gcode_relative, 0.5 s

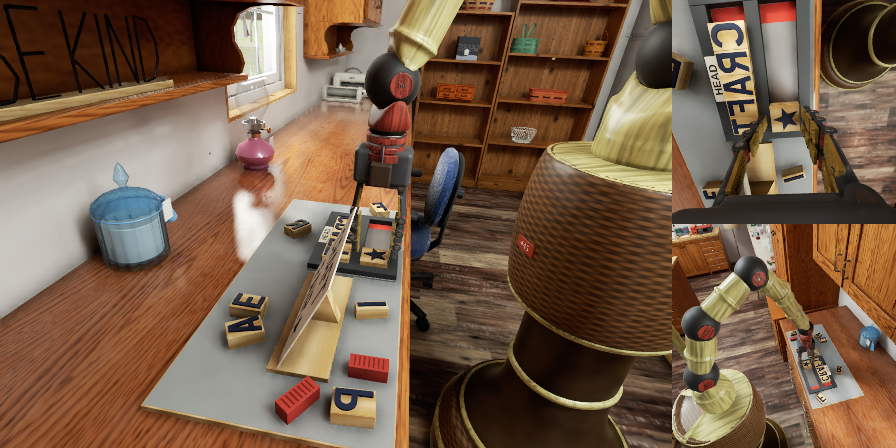R 538 67 59, 0 -1 -100, -96 27 0, 56. Camera 656 652 396, -7 -89 -45, -100 6 4

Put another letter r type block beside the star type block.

G91 G1 X53.8 Y-47.7 Z23.7 A0.2 B0.4 C-45.4 S64.0
